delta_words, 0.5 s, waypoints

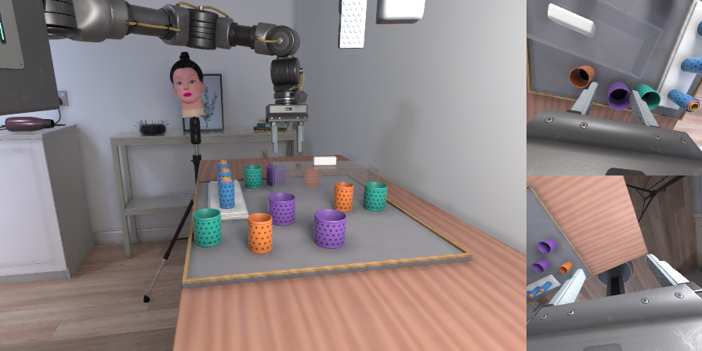R 71 -41 235, 0 100 0, -6 0 -100, 110. L 66 173 902, 2 99 -15, -99 -1 -16, 58. Camera 1094, 0 27 96, 100 1 0

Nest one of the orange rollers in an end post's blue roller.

R right 1 down 1 tipaway 0 L right 71 down 30 away 10 tipaway 9 tipleft 1
